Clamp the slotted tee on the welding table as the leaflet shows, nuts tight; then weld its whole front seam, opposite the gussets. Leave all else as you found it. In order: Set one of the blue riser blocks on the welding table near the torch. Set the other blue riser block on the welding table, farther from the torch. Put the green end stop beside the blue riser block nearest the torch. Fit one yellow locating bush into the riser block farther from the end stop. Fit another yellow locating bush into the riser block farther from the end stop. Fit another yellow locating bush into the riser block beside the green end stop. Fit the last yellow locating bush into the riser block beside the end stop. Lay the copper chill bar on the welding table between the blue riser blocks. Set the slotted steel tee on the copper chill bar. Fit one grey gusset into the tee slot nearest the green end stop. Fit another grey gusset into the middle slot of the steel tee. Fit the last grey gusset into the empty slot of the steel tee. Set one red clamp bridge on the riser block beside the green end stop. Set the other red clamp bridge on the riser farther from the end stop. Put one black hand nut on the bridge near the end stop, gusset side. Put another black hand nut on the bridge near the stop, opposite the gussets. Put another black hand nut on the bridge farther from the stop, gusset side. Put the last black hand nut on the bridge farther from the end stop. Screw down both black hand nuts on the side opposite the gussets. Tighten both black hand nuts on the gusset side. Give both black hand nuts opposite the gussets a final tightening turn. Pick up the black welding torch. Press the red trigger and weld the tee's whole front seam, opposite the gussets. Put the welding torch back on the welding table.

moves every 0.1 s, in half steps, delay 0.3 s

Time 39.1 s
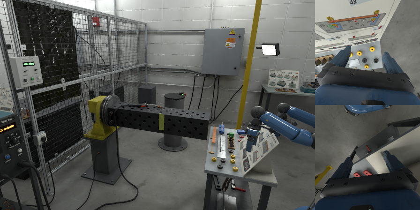C518 R718667559500600500434500425094e790625528 L643655503500600500434500425094e706620461

hold
R500494500 L500494500
R500482500e500482500 L500482500e500482500
R500466500e500464500 L500466500e500464500
R500454500e500456500 L502454499e500456500
R502446499e498458501 L502446499e498456501
R502448499e498458501 L500450500e498458501
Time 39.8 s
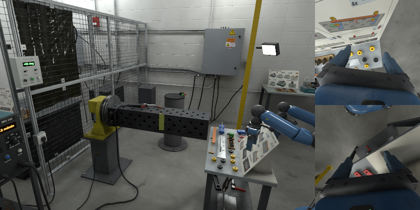C518 R718664559500600500434500425094e790624528 L643652504500600500434500425094e706618461

R500458500e500460500 L500458500e500460500
R500464500e500460500 L500462500e500460500
R500464500e500460500 L500462500e502460499
R500470500e502460499 L500472500e504462499
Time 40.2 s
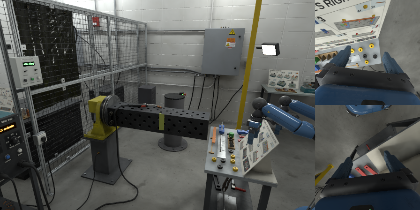C518 R718653559500600500434500425094e790614529 L643642504500600500434500425094e706609461

Re502474499 L502486499e504476499
hold
hold
hold
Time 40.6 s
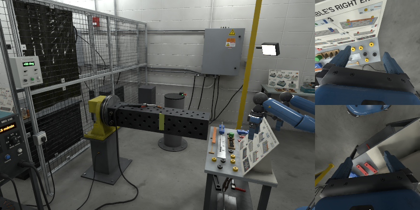C518 R718647559500600500434500425094e790606529 L643635504500600500434500425094e706600461

hold
R519492527503514501500 L474480489505494507500
R542488559505528502500 L449458475507486512500
R562484581509540501500 L431440460511480517500
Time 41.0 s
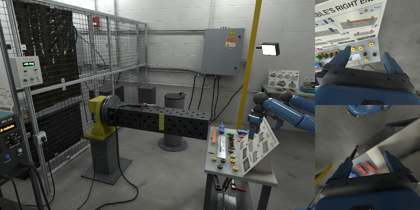C518 R718647559500600500434500425094e790605528 L643635504500600500434500425094e706599461

R580482593511548500500 L420430450512478521500
R595478594511552502500 L418422438512476525500
R603476588513554501500 L421418430512474525500
R613476580513556499500 L425416424510474526500
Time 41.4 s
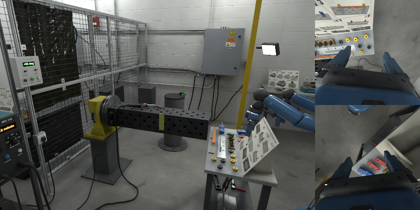C518 R726645571499600504421502439094e793605529 L633627499492600505441499419094e703598459

R620474571513558499500 L429414418510474526500
R625474561513558499500 L438414413508476527500
R629472550514558499500 L445414410506476526500
R633470538514558497500 L455414406506474526500
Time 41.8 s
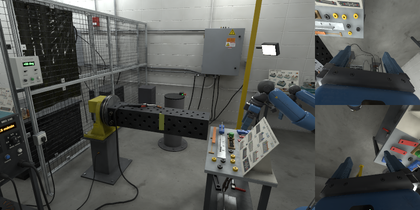C518 R752639592502599513402504481094e800606528 L614607481469595511460497408094e696596455

R639470525514560497500 L460412404506474528500
R640470512514562497500 L469412398505476528500
R637470500513560495500 L476412395504476526500
R629470488513556495500 L485412396502476527500
